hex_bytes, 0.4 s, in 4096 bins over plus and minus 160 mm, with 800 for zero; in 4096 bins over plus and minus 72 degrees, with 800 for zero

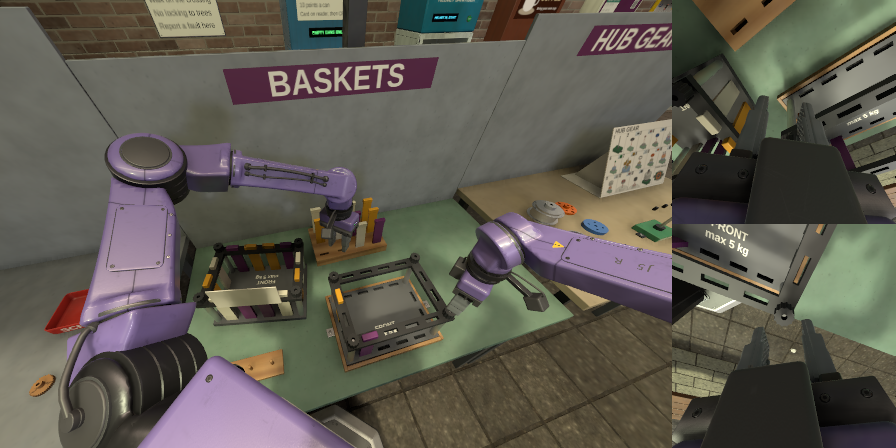R 282 488 239, 0 100 -1, 66 0 75, 38. L 8 508 425, 0 100 -1, 87 0 -49, 34. Base. Camera 1510, 0 71 71, 100 0 0

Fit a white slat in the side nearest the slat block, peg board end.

800800800800800800989A5866D81E7FD7F89E3A3B800800800
